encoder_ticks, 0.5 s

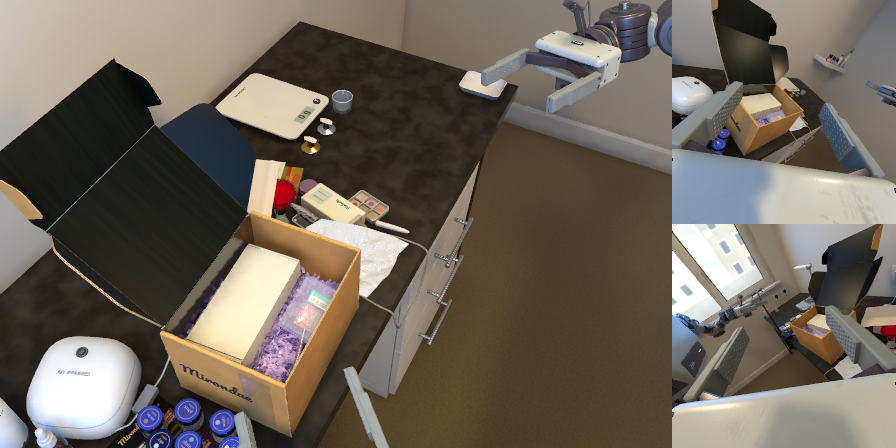R joints -26 67 49 109 -46 55 -101, 411 -351 390, 43 90 -1, 88 -42 -21, 104. L joints -2 62 0 143 -22 -13 -95, 461 161 326, 72 -69 -7, -66 -72 21, 104. Torso joints 691. Camera 308 371 890, 31 -58 -75, -88 -48 0
1754,2814,2604,3287,1526,2670,897,104,2020,2751,2052,3680,1797,1897,962,104,691

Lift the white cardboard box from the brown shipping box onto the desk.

1924,2785,2392,3229,1552,2695,893,104,2018,2750,2052,3679,1798,1898,960,104,692
